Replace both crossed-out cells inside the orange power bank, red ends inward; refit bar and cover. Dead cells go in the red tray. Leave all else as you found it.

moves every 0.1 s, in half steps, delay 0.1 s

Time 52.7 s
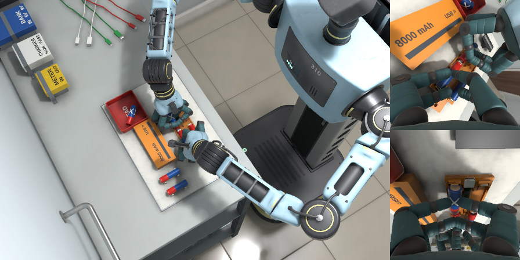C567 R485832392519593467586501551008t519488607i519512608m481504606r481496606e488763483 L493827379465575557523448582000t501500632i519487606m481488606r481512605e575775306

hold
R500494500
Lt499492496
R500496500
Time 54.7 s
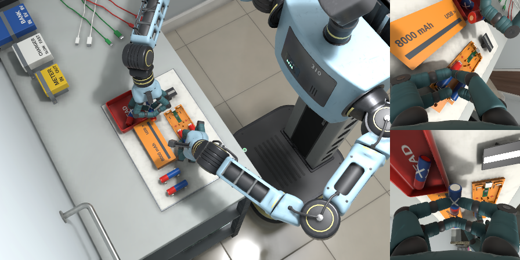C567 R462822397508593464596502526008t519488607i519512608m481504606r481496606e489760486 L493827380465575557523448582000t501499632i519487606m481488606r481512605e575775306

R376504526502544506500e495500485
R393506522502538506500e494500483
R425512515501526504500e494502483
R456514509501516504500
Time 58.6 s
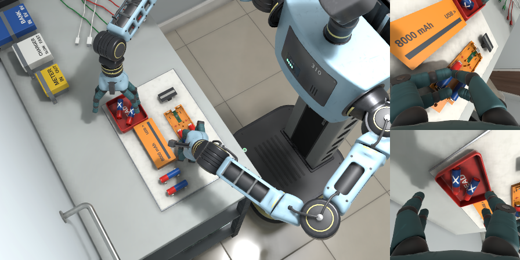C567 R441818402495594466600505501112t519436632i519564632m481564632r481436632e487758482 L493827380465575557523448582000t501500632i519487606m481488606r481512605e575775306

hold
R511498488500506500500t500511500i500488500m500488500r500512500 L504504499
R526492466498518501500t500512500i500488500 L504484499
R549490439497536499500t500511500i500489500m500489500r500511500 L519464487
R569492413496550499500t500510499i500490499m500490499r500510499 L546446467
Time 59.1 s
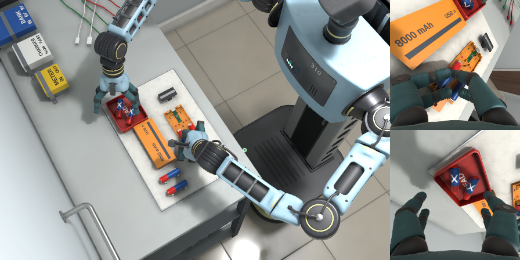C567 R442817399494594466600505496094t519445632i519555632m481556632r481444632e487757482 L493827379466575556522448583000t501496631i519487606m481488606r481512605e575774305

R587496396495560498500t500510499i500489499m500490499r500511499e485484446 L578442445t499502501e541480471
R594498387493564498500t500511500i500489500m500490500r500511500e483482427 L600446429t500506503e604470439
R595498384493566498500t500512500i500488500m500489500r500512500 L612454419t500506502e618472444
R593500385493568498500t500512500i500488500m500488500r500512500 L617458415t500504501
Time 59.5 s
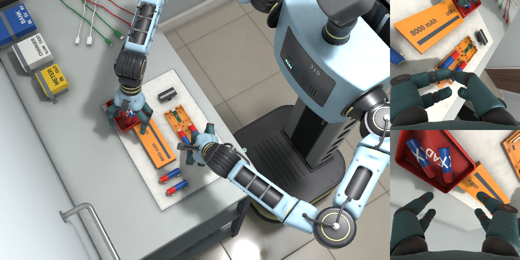C567 R455817383483593468593504464070t519457631i519543631m481545631r481456631e485755472 L505818371466576556522449583000t501497631i519487606m481488606r481512605e590769296

R593502385494568500500t500512500i500488500m500489500r500512500 L617460417
R593502385494568500500t500512500i500488500m500488500r500512500 L617460417
R590504388492566501500t500512500i500488500m500488500r500512500 L617460417
R585508397492562501500t500512500i500488500m500488500r500512500 L617460417
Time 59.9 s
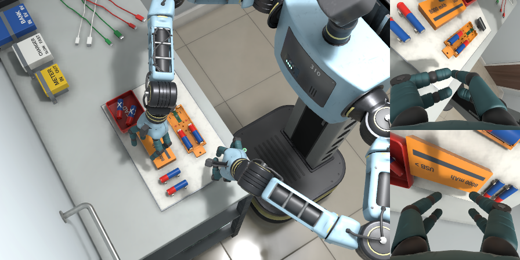C567 R469817364472592474573503432041t519473631i519530631m481531631r481470631e484753451 L523811357465575556522449583000t501499632i519487606m481488606r481512605e613765291

R569516417494550502500t500505500i500493500m500488500r500511500 L614460420
R546522448496532501500t500504500i500494500m500494500r500505500 L609462424
R523522475496516501500t500501500i500498500m500498500e513506459 L590468437
R509516495t500509497i500487496m500489496r500511496e506504481 L567476456
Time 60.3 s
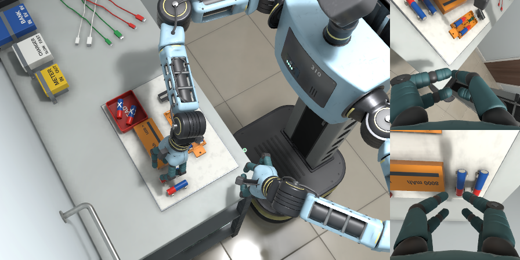C567 R480820351465592480553501415023t519481631i519520631m481520631r481481631e488755436 L541805343465575556522449583000t501499632i519487606m481488606r481512605e636760295

Rt500501499i500498499m500498499r500502499 L540484475
Rt500499500i500500501m500499500r500500501 L521492488
Ri500504502r500497502
R501500502500500500500i500502501r500498501
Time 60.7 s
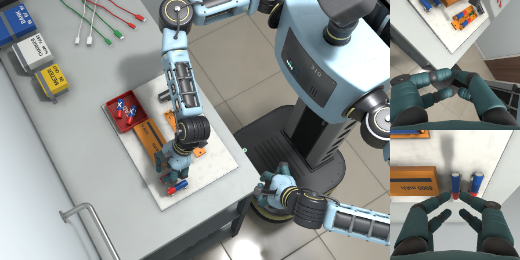C567 R480821350465591479552500414017t519483630i519516631m481517630r481484631e488755436 L548803339466575556522448583000t501499632i519487606m481488606r481512605e642759297

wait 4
R499498504
L499500504
hold
hold
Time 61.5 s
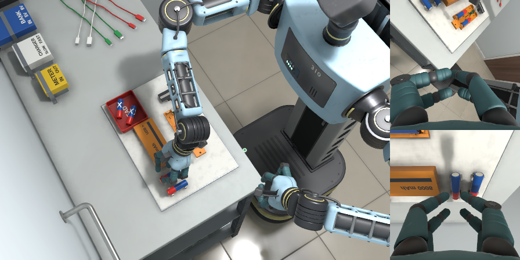C567 R480821350465591479552500414019t519483631i519517631m481517631r481482631e488755436 L548803339466576556522448583000t501499632i519487606m481488606r481512605e642759297

hold
R501500504
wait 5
R497516499t500498500i500502500m500502500r500499500
R494532496
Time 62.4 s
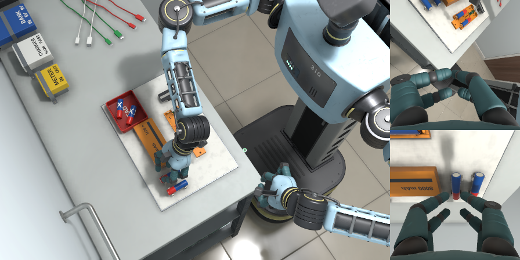C567 R480821351465591479552500414019t519483631i519517631m481517631r481482631e488755436 L548803339466576556522448583000t501499632i519487606m481488606r481512605e642759297

R494538496r500499500
R497532499
R500520500
hold
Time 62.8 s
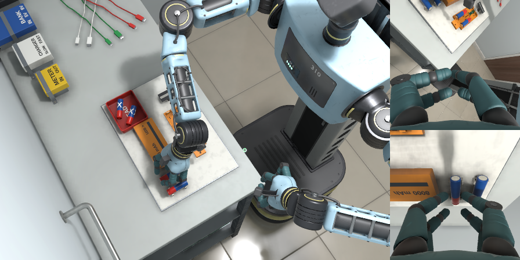C567 R479826350465591480551501414022t519481631i519519631m481519631r481482631e488758435 L548803339466576556522448583000t501499632i519487606m481488606r481512605e642759297

hold
hold
hold
Rt500504500i500495500m500496500r500505500
hold
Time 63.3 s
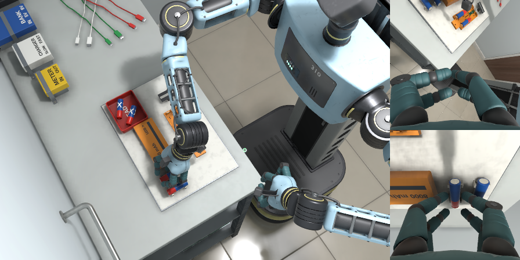C567 R479828349465591479552500414022t519481631i519519631m481519631r481482631e489759435 L548803339466576556522448583000t501499632i519487606m481488606r481512605e642759297

Ri500495500m500496500r500505500
Rt500504500m500496500r500505500
Ri500500499m500496501r500503500
Rt500504498i500490496m500493497r500508496
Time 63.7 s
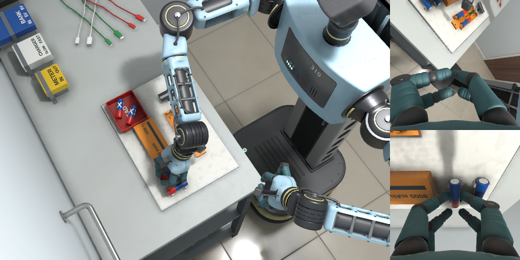C567 R479828349465591479552500414015t519485631i519516632m481514631r481488631e489759435 L548803339466576556522448583000t501499632i519487606m481488606r481512605e642759297

Rt500515493i500472486m500477488r500524487
Rt500524486i500460473m500465475r500535474
R501484504t500527484i500458469m500467474r500532474 L501498502
R499460504t500527484r500532474
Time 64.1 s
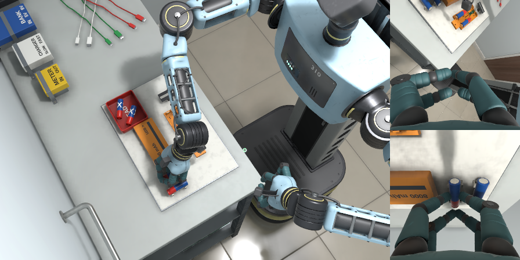C567 R479828349465591479552500414009t519487629i519513630m481506628r481497627e488759435 L548803339466576556522448583000t501499632i519487606m481488606r481512605e642759297

R501440515499490498500r500531475
R505434532499470498500
R506448555500450500500e478470582
R508470571500432500500
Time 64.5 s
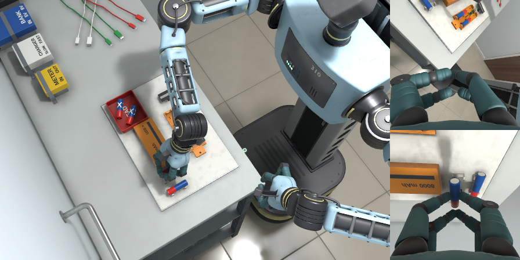C567 R480818353468591475562500421009t519488629i519513630m481506628r481497627e486754442 L548803339466575556522448583000t501499632i519487606m481488606r481512605e642759297

R509488580500424500500
R507498582500418500500
R509502581500418500500
R507502582500416500500
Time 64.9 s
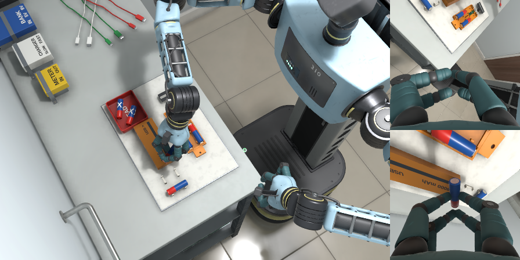C567 R481817365481591464589500455009t519488629i519513630m481506628r481497627e484754461 L548803339466575556522448583000t501499632i519487606m481488606r481512605e642759297

R509504581499418498500
R507504582499416498500e514510588
R509504581499416498500
R507504580500416500500
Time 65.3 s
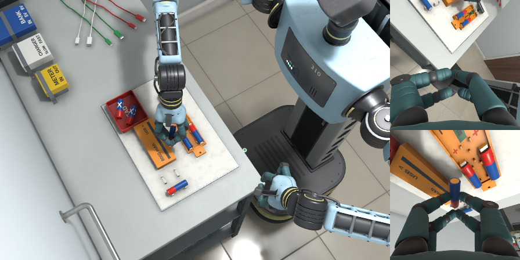C567 R483818378500591459600500500009t519488629i519513630m481506628r481497627e486756476 L548803339466575556522448583000t501499632i519487606m481488606r481512605e642759297

R508506578500418500500
R507512576500420500500
R507520563502434499500
R506530542500456500500
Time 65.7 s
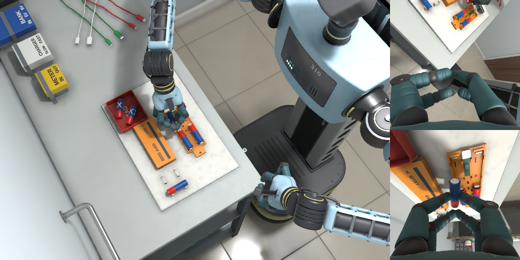C567 R484819389515591462592500538009t519488629i519513630m481506628r481497627e488758484 L548803339466576556522448583000t501499632i519487606m481488606r481512605e642759297

R503530522
R503522509
hold
hold
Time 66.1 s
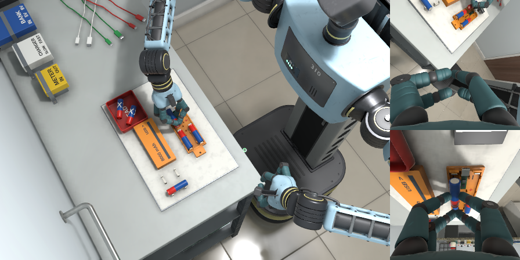C567 R485823393521591465586500551009t519488629i519513630m481506628r481497627e489760486 L547803339466576556522448583000t501499632i519487606m481488606r481512605e642759297

hold
hold
hold
hold
R502498499
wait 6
R503512501500496500500
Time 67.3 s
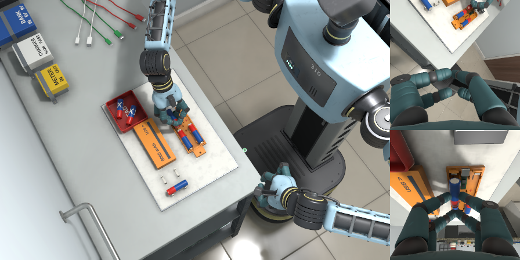C567 R485823393521591465586500551009t519488629i519513630m481506628r481497627e489760486 L548803339466576556522448583000t501499632i519487606m481488606r481512605e642759297

R502526499
R502532499500496500500e496506489
R500530500e497506491
R501518502e497502492
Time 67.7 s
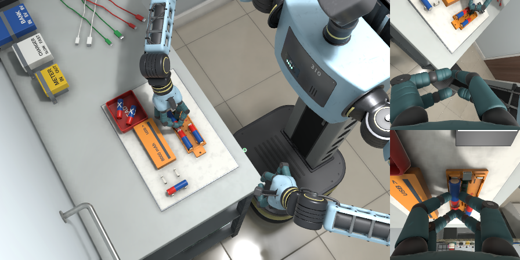C567 R485827392521591465585500552009t518488629i519513630m481506628r481497627e488761485 L548803339466576556522448583000t501499632i519487606m481488606r481512605e642759297

Re499504496
hold
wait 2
Rt500520490i500467479m500474483r500525483
Rt500507497i500487495m500490495r500509495
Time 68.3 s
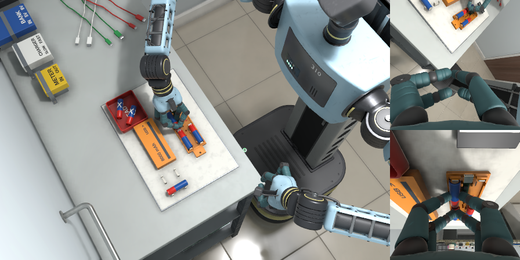C567 R485828392521591465585500552011t518486629i519513631m481507628r481496628e488761485 L548803339466576556522448583000t501499632i519487606m481488606r481512605e642759297

Rt500499500i500501500m500501500r500499500
R501498502t500497500i500503500m500503500r500497500
R503478501
R502454499500502500500
R503432490498510501500i500501500m500502500r500498500
R502428476500524500500t500500501i500502500m500506502r500492502
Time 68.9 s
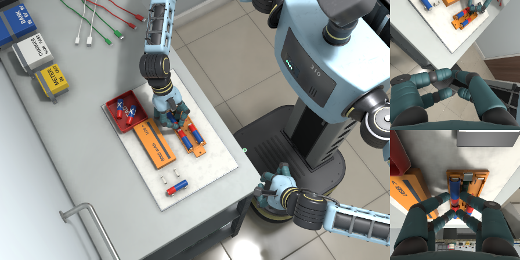C567 R485826392521591465585500552016t518484629i519516631m481509628r481493628e488760485 L547803339466576556522448583000t501499632i519487606m481488606r481512605e642759297

R505444454500542500500t500499501m500507502r500491503
R505468435500558500500t500498501m500506502r500492502e486478458
R505488424500570500500m500504502r500494502e483480445
R505496418500574500500i500501500m500503501e481482428
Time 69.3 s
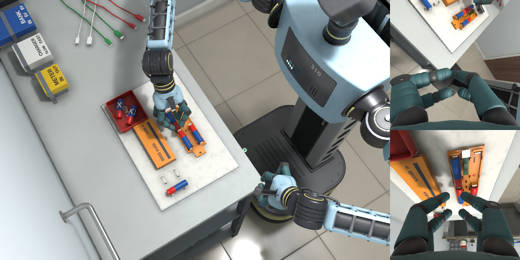C567 R485816385512592462595500530019t518483630i519518631m481516630r481485630e487756480 L548803339466576556522448583000t501499632i519487606m481488606r481512605e642759297

R507500417500576500500e483480421
R507500417498576501500
R507502417498576501500
R507500415498576501500
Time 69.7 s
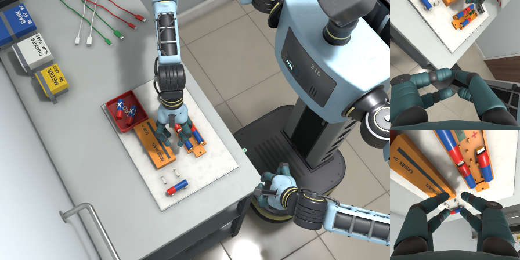C567 R485816371495592461599500489020t518482631i519518631m481518631r481482631e484753466 L548803339466576556522448583000t501499632i519487606m481488606r481512605e642759297

R505500416498576501500
R505500416498576501500
R505502416498576501500
R505502416498576501500
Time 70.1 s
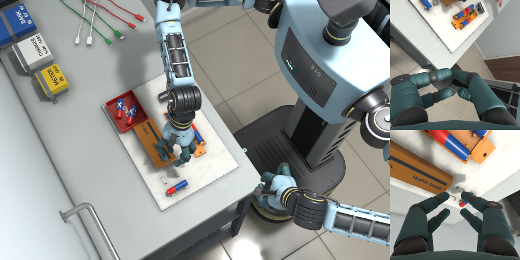C567 R485817357480592466586500449020t518482631i519518631m481518631r481482631e485753448 L548803339466576556522448583000t501499632i519487606m481488606r481512605e642759297

R506506420498574501500e536502379
R506510426498568501500
R505518447498550501500
R505524471500530500500
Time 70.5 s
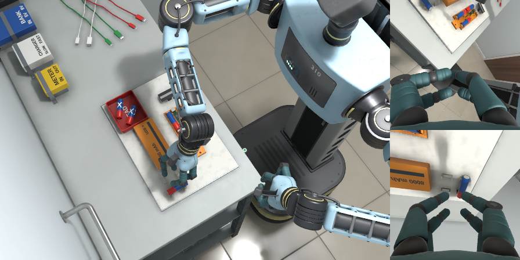C567 R486818344468592476559500420020t518482631i519518631m481518631r481482631e491753430 L548803339466576556522448583000t501499632i519487606m481488606r481512605e642759297

R501520491
R500512500
hold
hold
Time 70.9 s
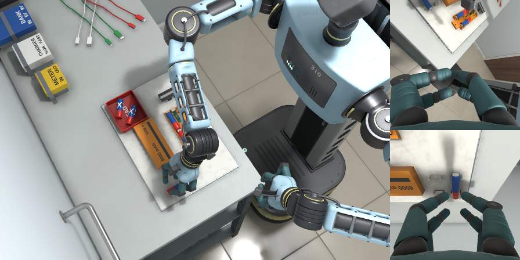C567 R486821341466592479552500415020t518482631i519518631m481518631r481482631e492755427 L548803339466576556522448583000t501499632i519487606m481488606r481512605e642759297

hold
hold
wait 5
R499498504
hold
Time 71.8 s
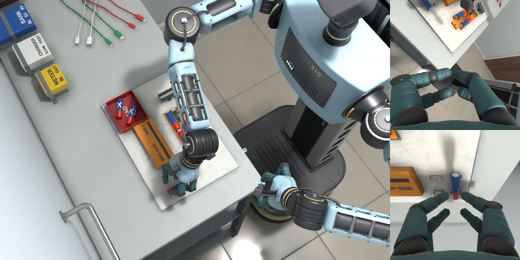C567 R486821341466592479552500415020t518482631i519518631m481518631r481482631e492755427 L548803339466576556522448583000t501499632i519487606m481488606r481512605e642759297

hold
hold
hold
R497518499499502503500t500499500m500501500r500499500
R494534496
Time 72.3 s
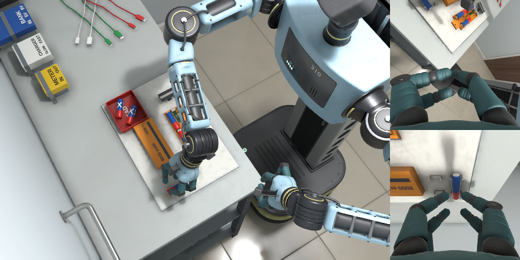C567 R486821341466592479552500415020t518482631i519518631m481518631r481482631e492755427 L548803339466576556522448583000t501499632i519487606m481488606r481512605e642759297

R494542496499502503500
R495534498
R498520501
R501510502
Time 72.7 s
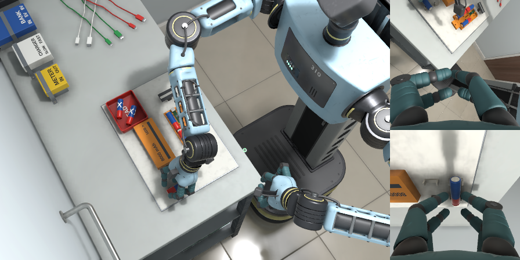C567 R485827340465591479551500414021t518481631i519518631m481519631r481481631e493758426 L548803339466576556522448583000t501499632i519487606m481488606r481512605e642759297

hold
hold
hold
Rt500504500i500496500m500495500r500505500
hold
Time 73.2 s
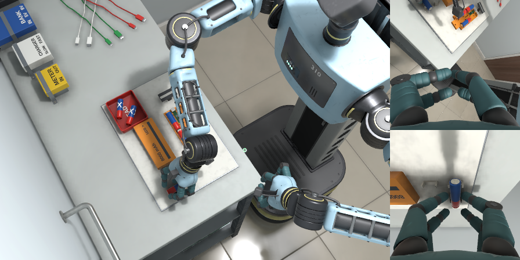C567 R485828340465591479551500414020t518482631i519518631m481518631r481482631e493759426 L548803339466576556522448583000t501499632i519487606m481488606r481512605e642759297

Rt500504500i500496500m500495500r500505500
Rt500504500i500501500m500495500r500505500
Rt501500500i500499500m500499500r500501500
Rt500510495i500482492m500484492r500516492
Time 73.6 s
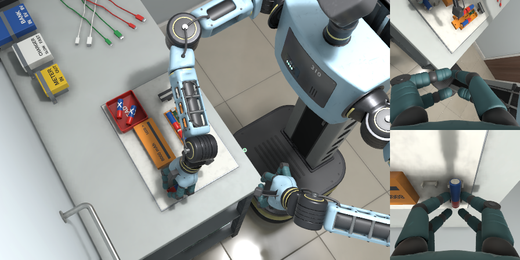C567 R485828340465591479551500414015t518486631i519517631m481513631r481488631e493759426 L548803339466576556522448583000t501499632i519487606m481488606r481512605e642759297

Rt500520489i500465480m500469481r500531481
Rt500527483i500458469m500463471r500537471
R501494504t500526485i500460471m500469475r500531475
R501472504i500459470m500468475r500531475
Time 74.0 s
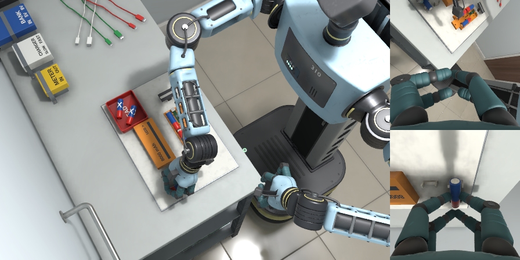C567 R485828340465591479551500414009t518488629i519514630m481505627r481495627e493759426 L548803339466576556522448583000t501499632i519487606m481488606r481512605e642759297

R501448508500498500500
R504434528500480500500
R506438555500460500500e467460575
R509458581500440500500
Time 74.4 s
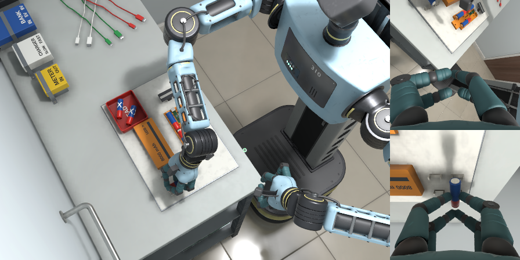C567 R485819343466591476558500419009t518488629i519513630m481505627r481495627e490754431 L548803338466575556522448583000t501499632i519487606m481488606r481512605e642759297

R511478598500428500500
R513494605499420498500
R514502607499418498500
R515504609502416499500
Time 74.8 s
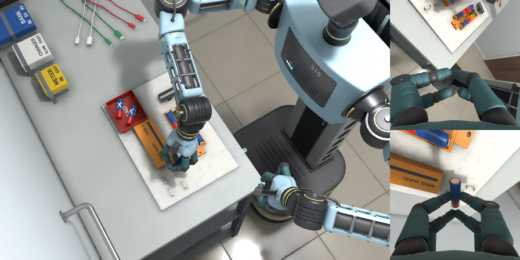C567 R487817359479591464586500449009t518488629i519513630m481505627r481495627e484752453 L548803339466575556522448583000t501499632i519487606m481488606r481512605e642759297

R515504609502416499500e500504635
R515504609502416499500
R514504607500416500500
R514504607499416498500
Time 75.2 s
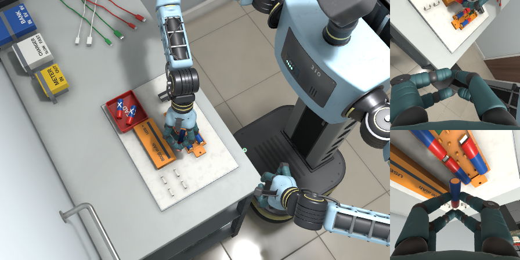C567 R490817376497591459600500493009t518488629i519513630m481505627r481495627e485754474 L548803339466575556522448583000t501499632i519487606m481488606r481512605e642759297

R513506605499416498500
R513510604501418497500
R512516595500424500500
R510526571500444500500
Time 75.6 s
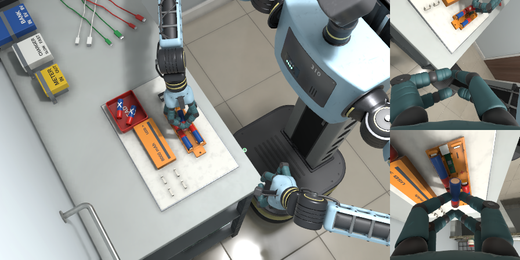C567 R492819392515591462593500537009t518488629i519513630m481505627r481495627e490757489 L548803339466576556522448583000t501499632i519487606m481488606r481512605e642759297

R506534542500466500500
R505528520
Re497500497
hold
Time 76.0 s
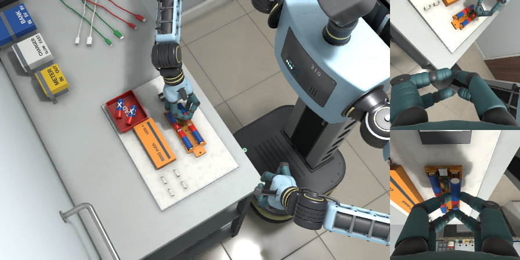C567 R493823398521591464586500551009t518488629i519513630m481505627r481495627e491759492 L547803339466576556522448583000t501499632i519487606m481488606r481512605e642759297

hold
hold
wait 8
R500514500500498500500
R501526497503496501500
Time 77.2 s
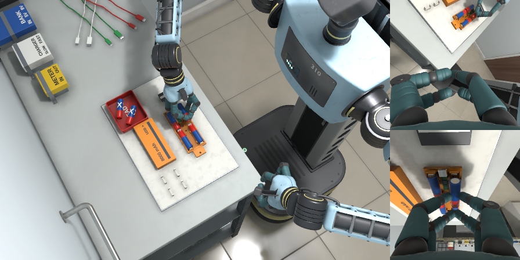C567 R493823398521591464586500551009t518488629i519513630m481505627r481495627e491758492 L548803339466576556522448583000t501499632i519487606m481488606r481512605e642759297

R502534499
R502528499 L502500499
R501520502500500500500
Rt500524487i500459469
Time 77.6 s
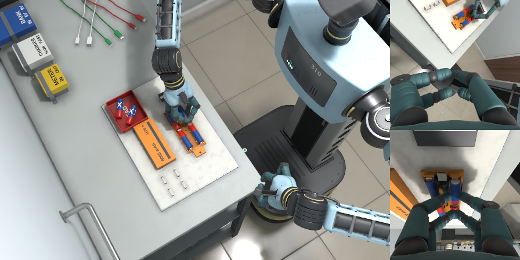C567 R493828397521592466585500552009t518488629i519513630m481505627r481495627e490759490 L548803339466576556522448583000t501499632i519487606m481488606r481512605e642759297

hold
R501508502
hold
L501498502
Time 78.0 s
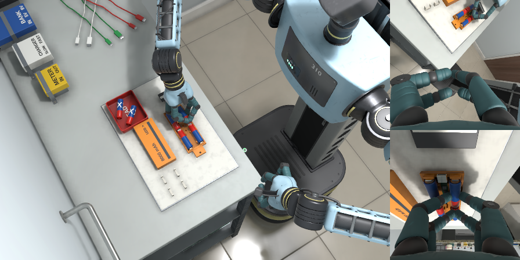C567 R493828397521592466585500552009t518488629i519513630m481505627r481495627e490760490 L548803339466576556522448583000t501499632i519487606m481488606r481512605e642759297

hold
hold
hold
L499498503
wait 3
R501502502t500519491i500467479m500475483r500525483
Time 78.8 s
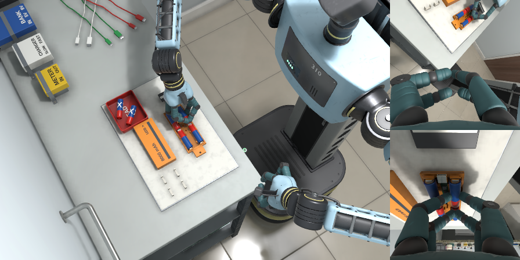C567 R493828397521592466585500552009t518488629i519513630m481505627r481495627e490760490 L548803339466576556522448583000t501499632i519487606m481488606r481512605e642759297

R501496502t500507497i500487494m500491495r500509495
R501480504505500502500t500499500i500501500m500501500r500499500
R499462504513500508500t500497500i500503500m500503500r500497500
R499464509530500519500t500498500i500502500
R496480512547500530500m500505501r500495501e475460433
